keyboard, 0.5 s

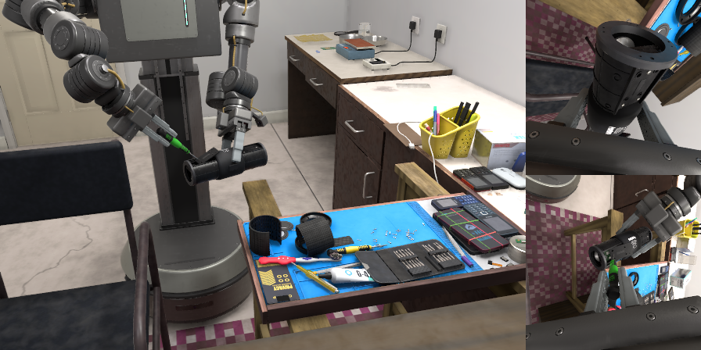R -223 391 959, 56 74 37, 63 -67 39, 16. L -95 493 1044, -12 74 -66, 45 -55 -70, 69. Camera 611, -1 46 89, 100 3 0

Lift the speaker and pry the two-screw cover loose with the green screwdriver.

R> d6 r6 w3 k2 j3 x16 L> x19
